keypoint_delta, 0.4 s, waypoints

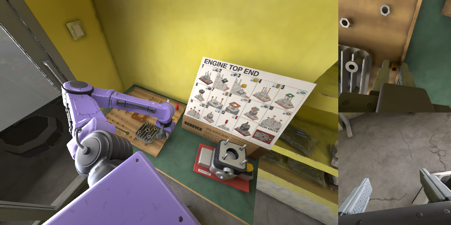R 83 1003 -391, -61 57 -55, -68 0 74, 94. L -19 638 367, 0 100 0, 90 0 -44, 22. Base. Head 48 50. Camera 1489, 0 77 64, 100 0 0

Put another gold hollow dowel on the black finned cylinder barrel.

R500500500 L500501500480500509520501489 B500500500
